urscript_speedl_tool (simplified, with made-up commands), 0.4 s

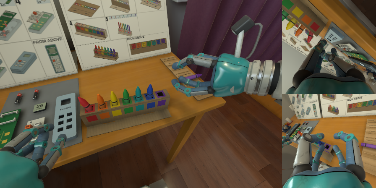R 96 188 245, -76 35 55, 50 85 15, 37, tips 0 -25 123, 25 0 123, 0 25 123, -25 0 123. L -179 241 97, -9 56 83, 6 83 -55, 0, tips 0 -22 111, 18 0 130, 0 -25 130, -17 0 131. Base. Head -20 47. Camera 315, 0 73 68, 100 0 0

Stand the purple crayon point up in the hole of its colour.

right: speedl(in_tool([0.101, 0.078, 0.006, -1.02, 0.40, 1.35]), a=5)
right: rq_move(180)
right: set_thumb([0.000, 0.000, 0.000])
right: set_index([0.000, 0.000, 0.000])
right: set_middle([0.000, 0.000, 0.000])
right: set_ring([0.000, 0.000, 0.000])
left: speedl(in_tool([0.000, 0.000, 0.000, 0.00, 0.00, 0.00]), a=5)
left: rq_move(255)
left: set_thumb([0.000, 0.000, 0.000])
left: set_index([0.000, 0.000, 0.000])
left: set_middle([0.000, 0.000, 0.000])
left: set_ring([0.000, 0.000, 0.000])
set_base([0.000, 0.000, 0.000])
set_head([0.00, 0.00])
